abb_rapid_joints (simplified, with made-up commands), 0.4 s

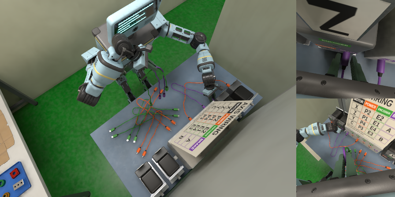R joints 139 31 -57 97 105 -96 27, 433 -80 546, 40 47 -79, 77 -64 0, 5. L joints 92 41 -80 81 54 -62 46, 669 279 48, 51 0 -86, 0 -100 0, 26. Torso joints 440. Base. Camera 807 -381 1198, -37 23 -90, 64 76 -7
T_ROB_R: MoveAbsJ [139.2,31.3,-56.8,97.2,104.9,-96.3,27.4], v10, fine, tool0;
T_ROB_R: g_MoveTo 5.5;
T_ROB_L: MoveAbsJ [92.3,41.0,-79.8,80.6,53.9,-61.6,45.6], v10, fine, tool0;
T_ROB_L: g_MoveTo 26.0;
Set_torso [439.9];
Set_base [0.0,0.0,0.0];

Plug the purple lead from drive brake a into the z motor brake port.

T_ROB_R: MoveAbsJ [139.1,29.9,-57.2,95.9,104.4,-96.0,26.9], v30, fine, tool0;
T_ROB_R: g_MoveTo 0.2;
T_ROB_L: MoveAbsJ [93.1,41.9,-81.3,82.3,53.9,-61.2,47.1], v20, fine, tool0;
T_ROB_L: g_MoveTo 31.0;
Set_base [0.2,0.0,0.0];
